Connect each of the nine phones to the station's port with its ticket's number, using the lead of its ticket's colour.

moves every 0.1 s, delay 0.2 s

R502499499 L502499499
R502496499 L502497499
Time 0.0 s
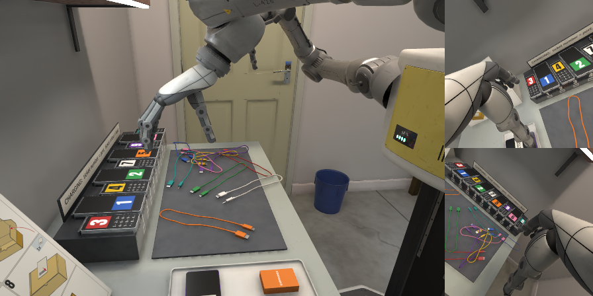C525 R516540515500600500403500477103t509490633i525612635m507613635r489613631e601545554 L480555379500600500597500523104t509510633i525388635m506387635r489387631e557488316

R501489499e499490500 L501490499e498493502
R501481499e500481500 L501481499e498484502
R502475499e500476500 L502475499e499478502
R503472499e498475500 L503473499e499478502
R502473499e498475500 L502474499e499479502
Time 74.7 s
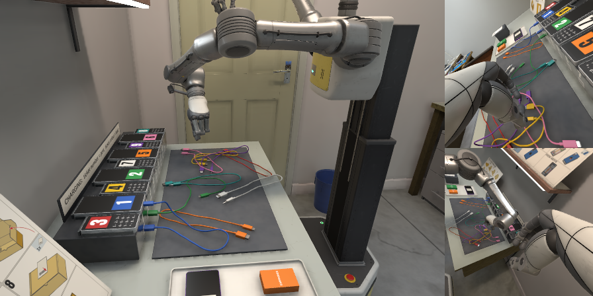C525 R506493571512599488429500430023t515531634i525570635m506571635r489571631e584453652 L478600484501600495472506596005t517464622i519434624m507453580r489456571e511509448

L502530497
L502520498
L501509499
hold
hold
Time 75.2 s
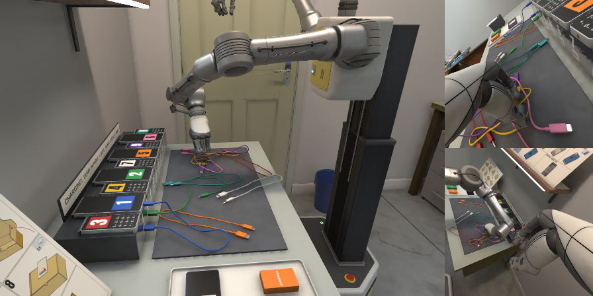C525 R506493571512599488429500430023t515531634i525570635m506571635r489571631e584453653 L478617486501600495471505596005t517465622i519434624m507453580r489456571e510523454

L501499498
hold
hold
hold
L501500498
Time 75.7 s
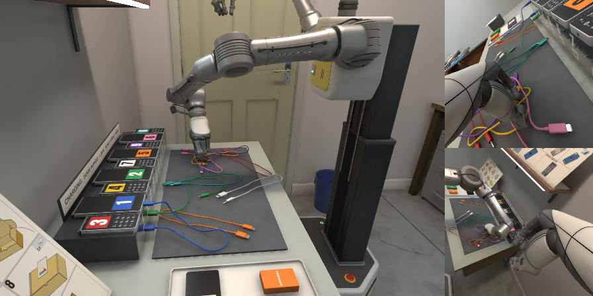C525 R506493571512599488429500430023t515531634i525570635m506571635r489571631e584453653 L478618486501600495471505596005t517465622i519434624m507453580r489456571e510523454

hold
L501499498
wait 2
L501500499t500498500i500503500
Lt501496500i501505500
Lt501496500i501505500
Lt501496500i501506500
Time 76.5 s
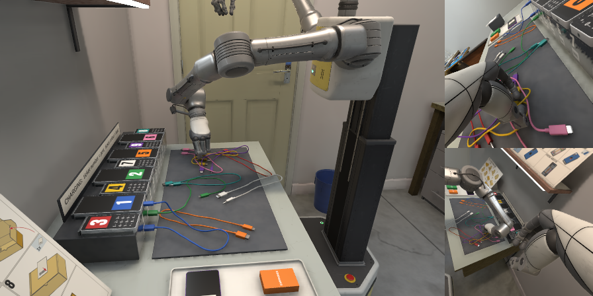C525 R506493571512599488429500430023t515531634i525570635m506571635r489571631e584453653 L478618486501600495471505596005t517464622i519434624m507453580r489456571e510523454

Lt501496500i500505500
Lt501496500i500505499
L501497499t500496500i500505499
L500495499t501495500i501505499
L494495497t501495500i501505499
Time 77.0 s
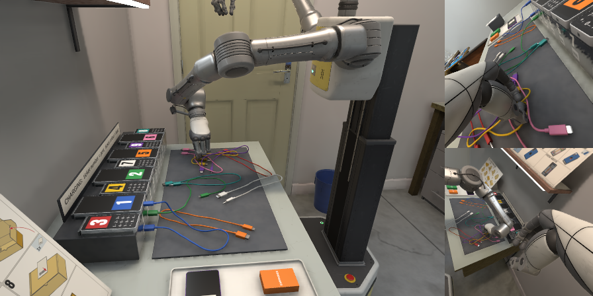C525 R506493571512599488429500430023t515531634i525570635m506571635r489571631e584453653 L478618486501600495471505596000t518459622i519442624m507453580r489456571e510523454

L487497494t501494500i501506498
L479499491t501490496i502511494m500500499r500500499
L475499489t502481490i504519487m500500496r500500497
L474498489t503474485i505525481
L477496490t503475486m500500497r500500497
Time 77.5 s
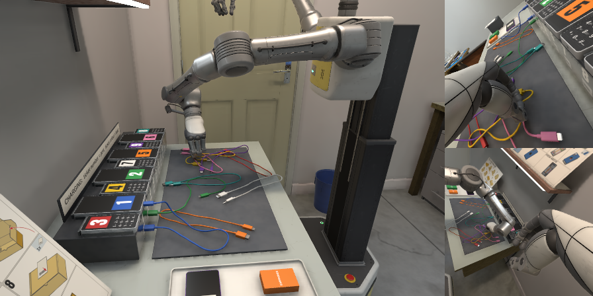C525 R506493571512599488429500430023t515531634i525570635m506571635r489571631e584453653 L473616484501600495471505596000t518456624i520443625m507453580r489456571e510523455

L483491492t503476487i505523483m500500497r500500497
L489486494t503476487m500500497r500500497
L495479496t503476487m500500497r500499497
L500473498t503476487m500500497r500499497
L503470500t503476487m500500497r500499497
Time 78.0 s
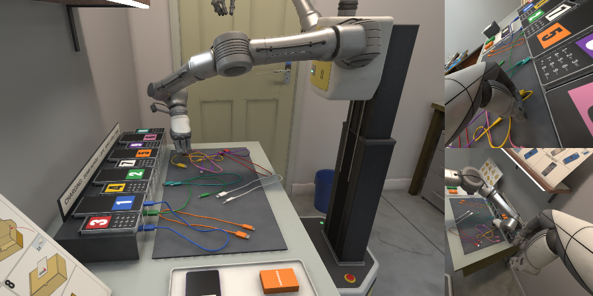C525 R506493571512599488429500430023t515531634i525570635m506571635r489571631e584453653 L461613479502600495471505596000t519455622i520445624m507453574r489456566e509522457

L505472500t503476487m500500497r500499497
L505482499t503476487m500500497
Lt503476487m500499497r500499498
L501499499t503476487r500499499
Lt503476487
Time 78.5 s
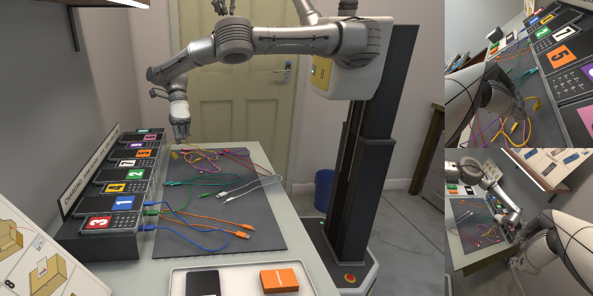C525 R506493571512599488429500430023t515531634i525570635m506571635r489571631e584453653 L462600479501600495471505596000t519455622i520445624m507453570r489455561e510513453

Lt503476487
Lt503476487
Lt503476487
Lt503476487
Lt503476487
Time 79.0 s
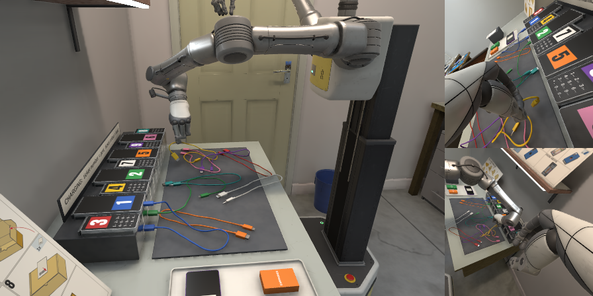C525 R506493571512599488429500430023t515531634i525570635m506571635r489571631e584453653 L462600479501600495471505596000t519455622i520445624m507452568r489454560e510513453

Lt503476487
L502501497t503476487
L506504489501502500500t503476487
L509508481502503500500t503476487
L510509477503504501500t503476487
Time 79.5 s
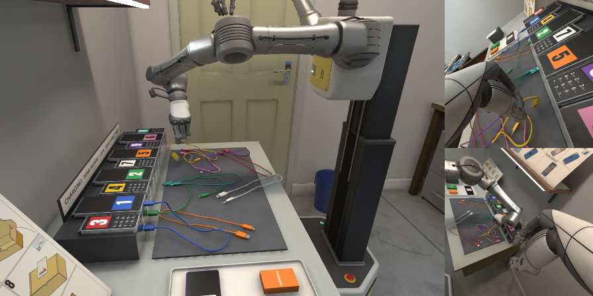C525 R506493571512599488429500430023t515531634i525570635m506571635r489571631e584453653 L462600479501600495471505596000t519455622i520445624m507452568r489454560e510514453

L510511478503504501500t503476487
L509514485502504500500t503476487
L507518494502504500500t503476487
L504519505501504500500t503476487
L502519512500503500500t503476487
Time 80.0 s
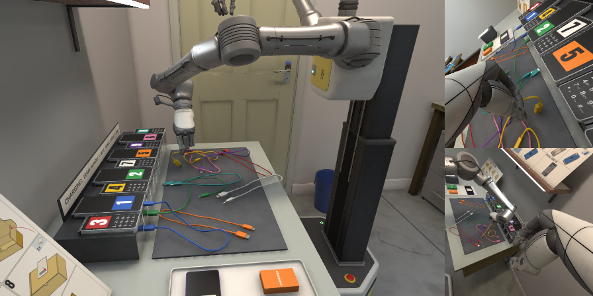C525 R506493570512599488429500430023t515531634i525570635m506571635r489571631e584453653 L467606469500600499478501597000t519455622i520445624m507452568r489454560e512514442

L501517515500502500500t503476487
L501514512500502500500t503476487
L502507506t503476487
Lt503476487
L501499499t503476487
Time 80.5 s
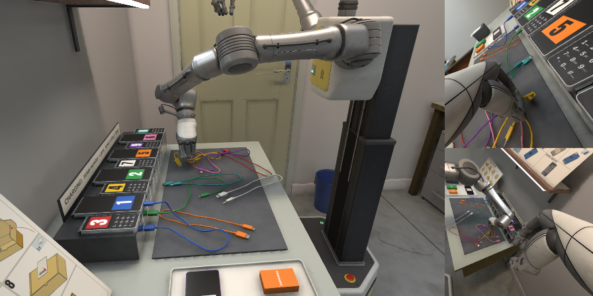C525 R506493571512599488429500430023t515531634i525570635m506571635r489571631e584453653 L467616474501600500483500599000t519455622i520445624m507452568r489454560e511520447

Lt503476487
Lt503476488
Lt501485492i503514489m500500502r500501502
Lt498505498i499494497m500503505r500502506
Lt497519500i497478500m499501510r500502507
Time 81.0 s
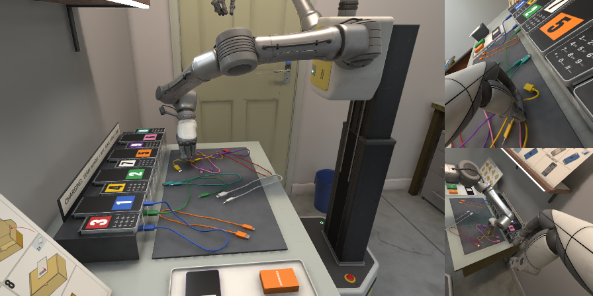C525 R506493571512599488429500430023t515531634i525570635m506571635r489571631e584453653 L467617475500600500483500599000t519455622i520445624m507452568r489454560e511521447

Lt496525501i497475501m499501506r500501506
Lt497520501m500500503r500501506
Lt498509500i499494500m500500504
Lt500502500
hold
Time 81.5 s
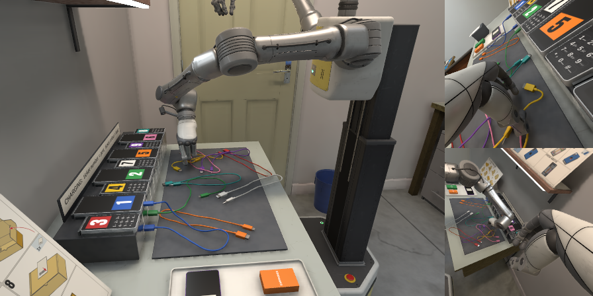C525 R506493571512599488429500430023t515531634i525570635m506571635r489571631e584453653 L467617475500600500483500599024t515477622i517420623m507453576r489456569e511521447

Lt500499500
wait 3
L501498499
L501496499
L501494500
L501492500
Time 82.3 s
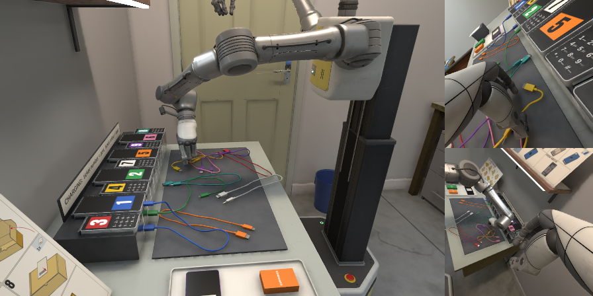C525 R506493571512599488429500430023t515531634i525570635m506571635r489571631e584453653 L467616475500600500483500599026t515478622i517420623m507453580r489457571e511520447

L501488499
L501483499
L502479499
L501475500
L501474500
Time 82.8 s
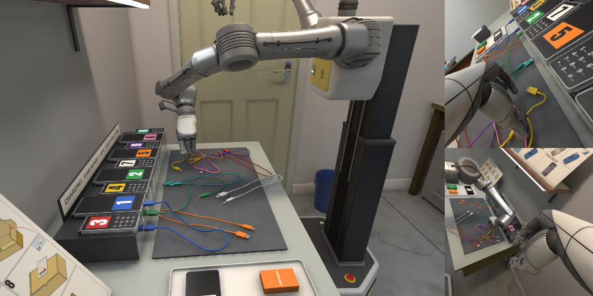C525 R506493571512599488429500430023t515531634i525570635m506571635r489571631e584453653 L467611475500600500483500599026t515478622i517420623m507453580r489457571e511517446

L501475499
L501484499500500500500
L501493499
hold
hold
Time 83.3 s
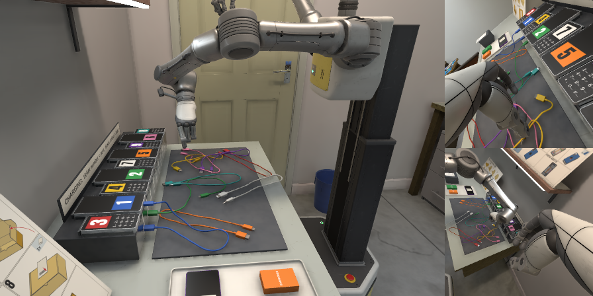C525 R506493571512599488429500430023t515531634i525570635m506571635r489571631e584453653 L467600475500600500483500599026t515478622i517420623m507453580r489457571e512509443

L501500500
hold
hold
L501500500
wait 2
L502499500
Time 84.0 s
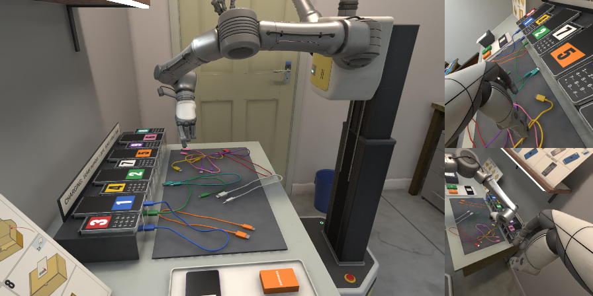C525 R506493571512599488429500430023t515531634i525570635m506571635r489571631e584453653 L467600475500600500483500599026t515478622i517420623m507453580r489457571e512509443

hold
L500500499500493500500t500497500i500503500
L498502497500478500500t501496500i501505500
L496504497500467500500t501496500
L495505497500463500500t501496500i501505500
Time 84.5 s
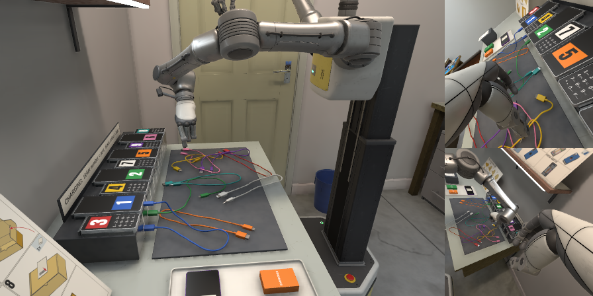C525 R506493571512599488429500430023t515531634i525570635m506571635r489571631e584453653 L467600475500600500476500597023t515477622i517422623m507453580r489457571e512510444

L496504496500463501500t500496500i500505500
L497504495500463501500t501496500
L496504496500463500500t500498500
L496505496501463500500t500492498i501508497m500500497r500500498
L496505496500463501500t500499500i500501500m500499500r501500500
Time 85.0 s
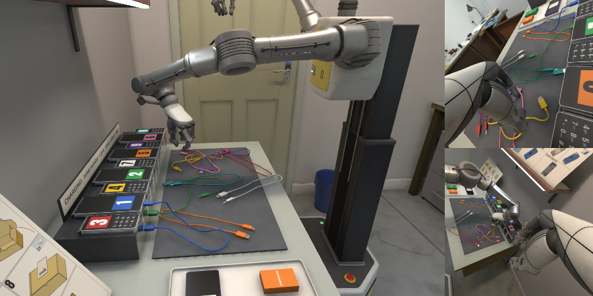C525 R506493571512599488429500430023t515531634i525570635m506571635r489571631e584453653 L464602473500600500420500559014t516471622i518428623m507453580r489457571e511521449

L496504496500463501500t500496499i501504499m500499500r500500499
L496504496500463500500t499503501i499497501m500500502r500500501
L497505496500463500500m500500501
L497504496500463501500i499497501
L497504496500463501500
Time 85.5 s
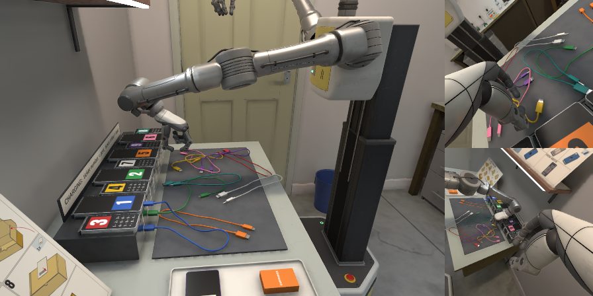C525 R506493571512599488429500430023t515531634i525570635m506571635r489571631e584453653 L461605472501600499400501494010t517468621i518431623m507453580r489457571e511532451

L497504496501463501500
L496504496501463501500
L497502497501470501500
L500501498501484501500
L502499500
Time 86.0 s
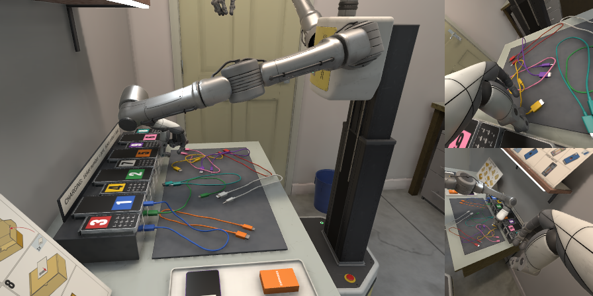C525 R506493571512599488429500430023t515531634i525570635m506571635r489571631e584453653 L458608470501600499427500432012t516470622i518429624m507453580r489457571e516538440

hold
hold
L501499500500500500500
L502500499
L503507498499501498500
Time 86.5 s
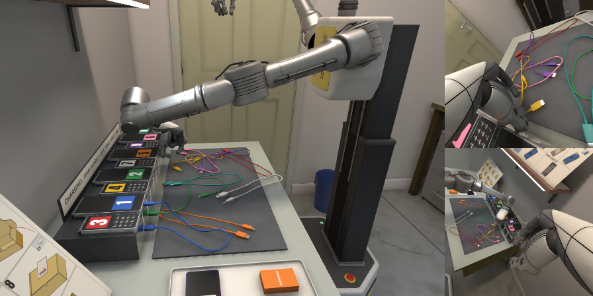C525 R506493571512599488429500430023t515531634i525570635m506571635r489571631e584453653 L458608470500600500432500426013t516470622i518429624m507453580r489457571e518539436

L504515497499501495500
L504521498499501494500
L504523498499501496500
L505519499499500498500
L505513499
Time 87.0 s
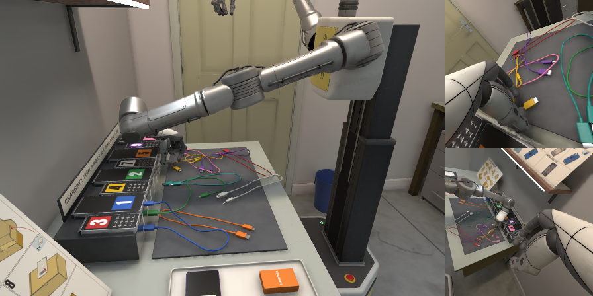C525 R506493571512599488429500430023t515531634i525570635m506571635r489571631e584453652 L459615468507600499432504427013t516470622i518429624m507453580r489457571e516544444

L504506499
L504501500
hold
hold
hold
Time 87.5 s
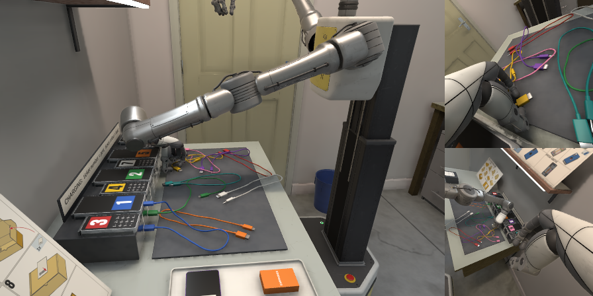C525 R506493571512599488429500430023t515531634i525570635m506571635r489571631e584453653 L459620468508600499432504427013t516470622i518429624m507453580r489457571e515549453

Lt500499501i500501500
Lt501496500i501505500
hold
L504500500t501495500i501505500
Lt500496500i500505500
Lt501496500
Lt500496500i500505500
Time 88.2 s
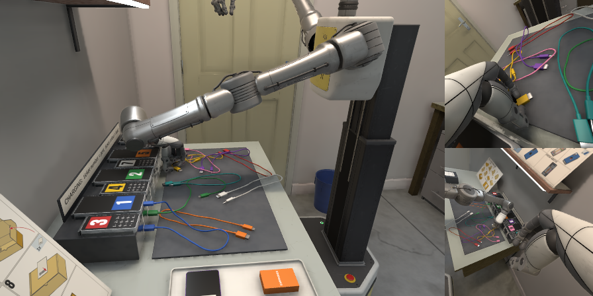C525 R506493571512599488429500430023t515531634i525570635m506571635r489571631e584453653 L459620468508600498432504427006t517465622i519433624m507453580r489457571e515549453

Lt500493498i501508497m500500499r500500499
Lt501485494i503516491m500500497r500500497
Lt502478490i505523486m500500496
Lt502478490r500500497
Lt502477490m500500497r500500497
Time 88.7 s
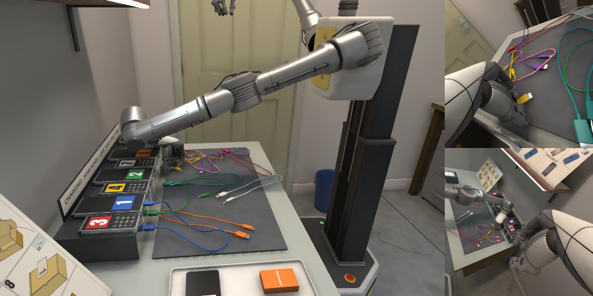C525 R506493571512599488429500430023t515531634i525570635m506571635r489571631e584453652 L459621468508600498432504427002t518462622i519436623m507453578r489457569e515549453

Lt502477490m500500497r500500497
Lt502477490m500500497r500499497
Lt502477490m500500497r500499497
L503496500t502477490m500500497r500499497
L504492500t502477490m500500497r500499497
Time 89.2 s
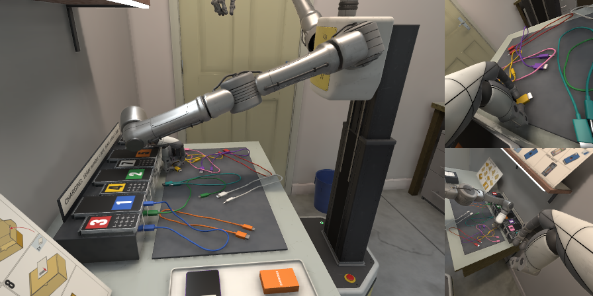C525 R506493571512599488429500430023t515531634i525570635m506571635r489571631e584453653 L459621468508600498432504427002t518462622i519436623m507453573r489456565e515549453

L504486500t502477490m500500497
L504483499t502477490m500499498r500499498
L503487500t502477490m500499498r500498499
L503494500t502477490m500499499
Lt502477490i504522488
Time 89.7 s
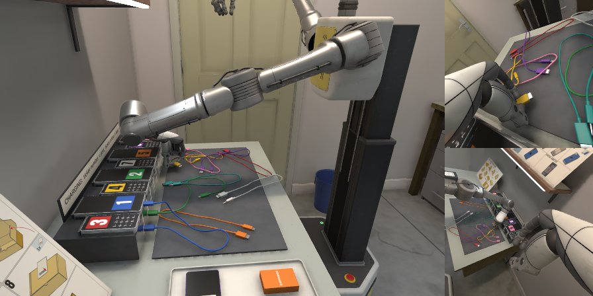C525 R506493571512599488429500430023t515531634i525570635m506571635r489571631e584453653 L459615468508600498432504427002t518462622i519436623m507452569r489454561e516545446

Lt502477490
Lt502477490
Lt502477490
L504498499t502477490
Lt502477490
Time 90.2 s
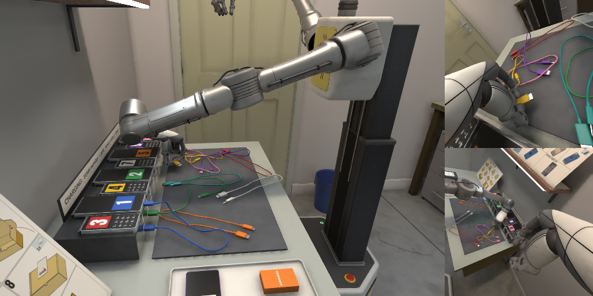C525 R506493571512599488429500430023t515531634i525570635m506571635r489571631e584453653 L459615468508600498432504427002t518462622i521436623m507452568r489453560e516545446

L504498500t502477490
Lt502477490
Lt502477490
Lt502477490
Lt502477490
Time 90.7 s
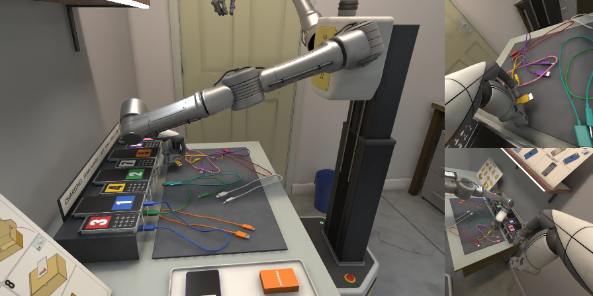C525 R506493571512599488429500430023t515531634i525570635m506571635r489571631e584453653 L460615468508600498432504427002t518462622i521436623m507452568r489453560e516544444

L503496500500501500500t503477490
L506485501499504500500t503477490
L510472503498510500500t503477490
L517462506496519499500t503477489
L524456510495527499500t503477489
L527455512494532500500t503477489i502521488
L528456511493533500500t503477490e497460498
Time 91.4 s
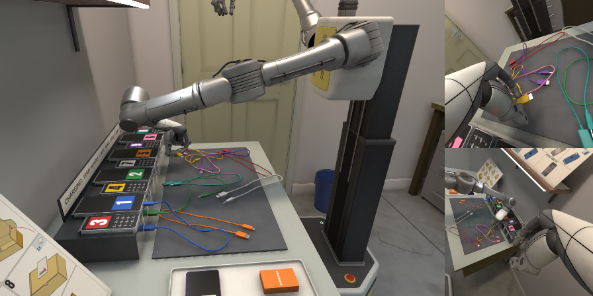C525 R506493570512599488429500430023t515531634i525570635m506571635r489571631e584453653 L464605469508600494421502438002t518462622i521436623m507452568r489453560e516536439

L527456511493533501500t503477490e496455502
L527456511494533501500t503477489e498446505
L528456510494533502500t503477489e500439509
L527453508494533503500t503477489e504431513
L525449505493533504500t503477489e510429514
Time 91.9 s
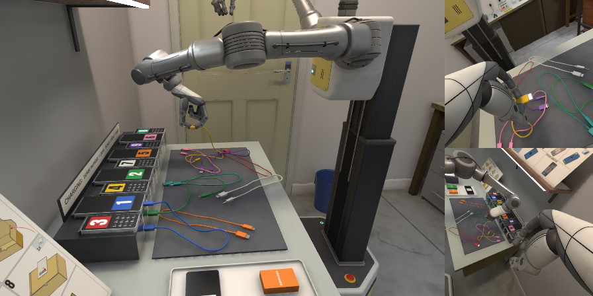C525 R506493571512599488429500430023t515531634i525570635m506571635r489571631e584453653 L477582475496598480400495493002t518462622i521436623m507452568r489453560e515512435

L523444501493532506500e516432511
L520440496493530508500e521445499
L516436491494529509500
L512436488494528510500
L511435487495528511500
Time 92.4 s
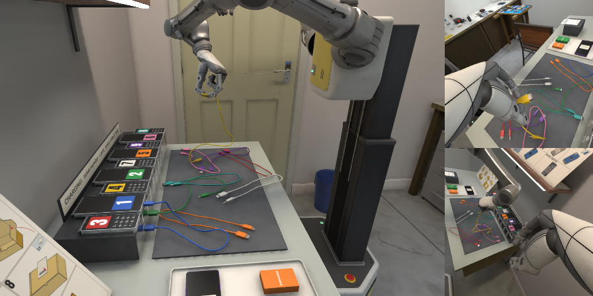C525 R506493571512599488429500430023t515531634i525570635m506571635r489571631e584453652 L488555477472593477415487551002t518462622i521436623m507452568r489453560e523477437

L511435487496528512500
L511435487497528512500
L511436485498528513500e551476465
L512439481499527512500e555486459
L517446471500525510500e560501449
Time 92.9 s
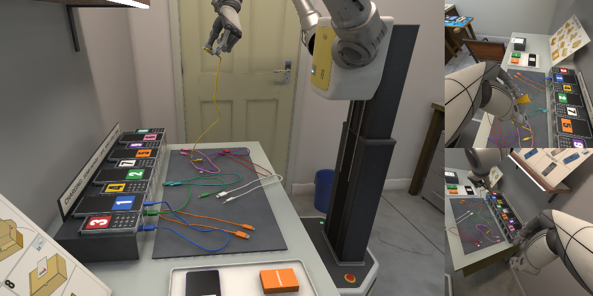C525 R506493571512599488429500430023t515531634i525570635m506571635r489571631e584453652 L492520471445583493457478587002t518462622i521436623m507452568r489453560e543457424

L521457459501522508500e564517443
L525475448501515505500e563529445
L528489442500509503500
L528497441500505501500
L528500441500504500500
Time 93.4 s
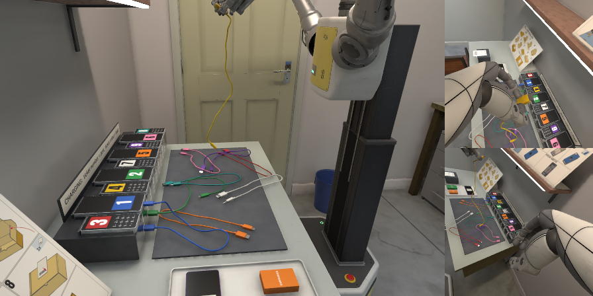C525 R506493571512599488429500430023t515531634i525570635m506571635r489571631e583453652 L501495454434573520500474596002t518462622i521436623m507452568r489453560e577460397

L528500441500504500500
L528500442499504500500
L527503442499504499500e548547489
L523512446499504497500e542543494
L510531461497503494500e527529498
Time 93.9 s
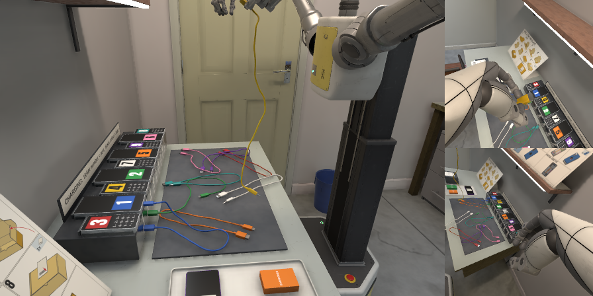C525 R506493570512599488429500430023t515531634i525570635m506571635r489571631e583452652 L516495423436572527510473596002t518462622i521436623m507452568r489453560e609485380

L496548477495501491500e512512500
L485557494494500490500
L480560504494500489500
L479560508494500489500
L480559507494500489500
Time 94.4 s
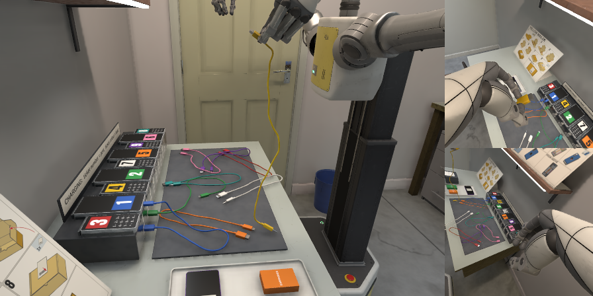C525 R506493570512599488429500430023t515531634i525570635m506571635r489571631e583453652 L519514404446580526512477597002t518462622i521436623m507452568r489453560e621498379

L481560507494500490500
L480560507493500490500
L477560509493500490500e438476509
L475559512494499490500
L472555516494497491500
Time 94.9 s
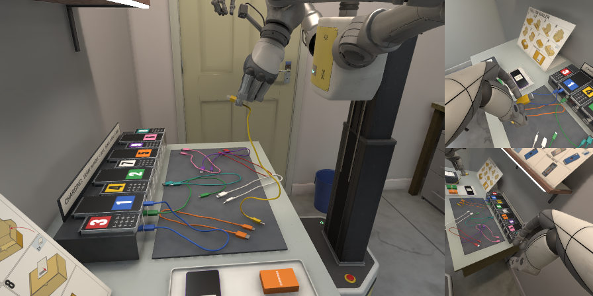C525 R506493570512599488429500430023t515531634i525570635m506571635r489571631e583453652 L509547406463592516508486599002t518462622i521436623m507452568r489453560e603487380

L468553520495496491500
L464549525496494492500
L463546527497492493500e417512542
L462545528497491493500t506477489i502521489
L462544528497491493500
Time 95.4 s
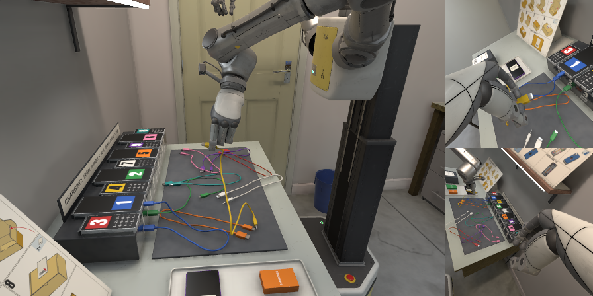C525 R506493570512599488429500430023t515531634i525570635m506571635r489571631e583452652 L493577413479598506500494600002t518462622i521436623m507452568r489453560e562482392

L463545527498492494500
L465545524499493494500t506477489
L471544518499495496500t506477489
L477541511499497498500t506477489
L482530504t506477489
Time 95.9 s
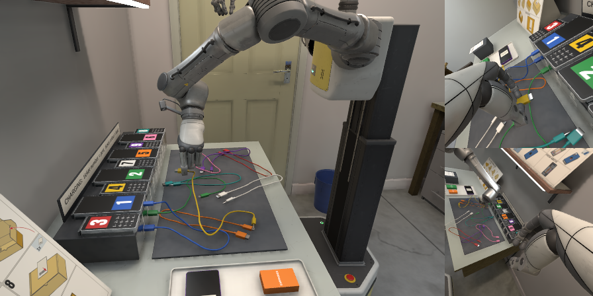C525 R506493571512599488429500430023t515531634i525570635m506571635r489571631e584453652 L473602427493600499484499599002t518462622i521436623m507452568r489453560e528498415

L486516500t506477489
L493505499t506477489
L498500499t506477489
Lt506477489
Lt507477489
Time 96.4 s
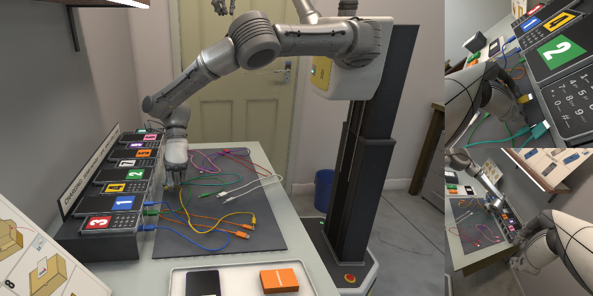C525 R506493570512599488429500430023t515531634i525570635m506571635r489571631e584453653 L463616430496600498481501598002t518462622i521436623m507452568r489453560e520512425

L501499500t507477489
Lt507477489
L500499500t507477489
L499499500t507477489
Lt507477489
Lt507477489
Lt507477489
